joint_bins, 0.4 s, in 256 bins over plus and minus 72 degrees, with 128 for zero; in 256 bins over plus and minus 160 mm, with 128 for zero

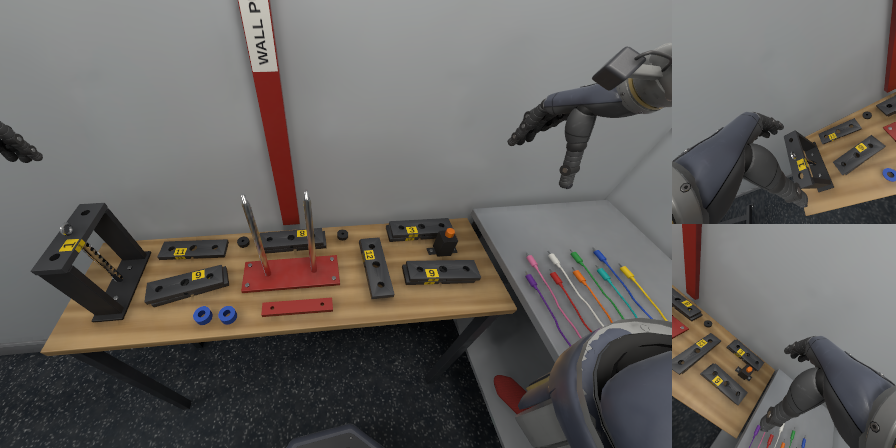R joints 84 87 -46 98 85 -97 10, 420 -421 1146, 0 0 -100, 100 0 0, 96, tips 15 -12 123, 21 106 124, 4 106 125, -13 107 122, -28 104 102. L joints 58 87 -42 83 66 -101 13, 531 371 1156, 0 0 -100, -100 0 0, 96, tips 15 12 123, 21 -106 124, 4 -106 125, -13 -107 122, -28 -104 102. Torso joints 556. Base. Head -12 48. Camera 112 -16 1416, 65 -15 -74, -22 -98 0

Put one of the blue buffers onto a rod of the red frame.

128 128 128 129 128 128 129 255 128 128 128 128 128 128 128 128 128 128 128 128 128 128 128 129 128 128 128 128 128 127 255 128 128 128 128 128 128 128 128 128 128 128 128 128 128 128 128 145 50 119 128 128
